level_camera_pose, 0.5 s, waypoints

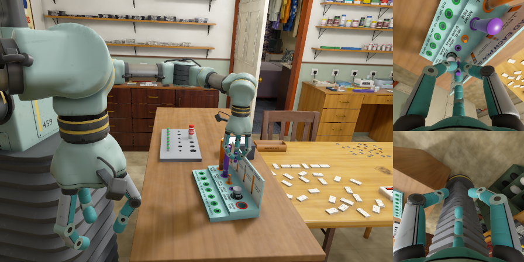R -136 290 321, 1 100 0, -99 1 -16, 43, tips 0 -29 147, 26 15 147, -25 15 146. L 156 422 833, 0 100 0, 23 0 97, 6, tips 0 10 146, 10 -6 146, -11 -6 146. Base. Camera 592, 2 37 93, 100 -4 0
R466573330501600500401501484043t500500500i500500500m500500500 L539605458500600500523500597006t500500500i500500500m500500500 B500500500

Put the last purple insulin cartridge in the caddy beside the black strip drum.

L539622457500600500521500598000t500492496i489505494m510507494
